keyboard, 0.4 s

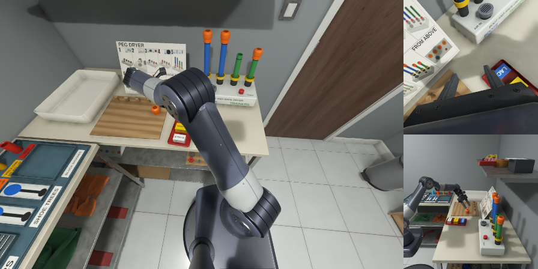R -166 491 580, 38 77 51, 80 0 -60, 62. Base. Head 0 56. Camera 643, 0 83 56, 100 0 0

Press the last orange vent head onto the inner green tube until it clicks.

> a83 f32 s15
